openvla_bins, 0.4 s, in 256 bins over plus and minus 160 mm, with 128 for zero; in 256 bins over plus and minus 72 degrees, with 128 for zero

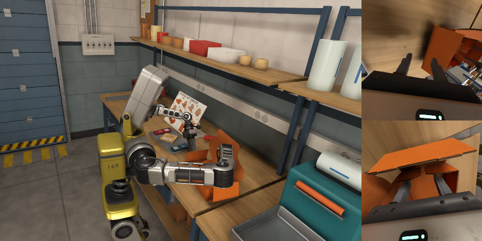R 212 338 1256, -7 91 40, -92 10 -38, 59. L 75 181 1542, 16 98 -9, 37 -14 -92, 50. Base. Camera 890, 7 -91 -41

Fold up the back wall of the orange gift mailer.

128 128 128 128 128 128 143 130 129 129 128 128 128 115 128 128 128
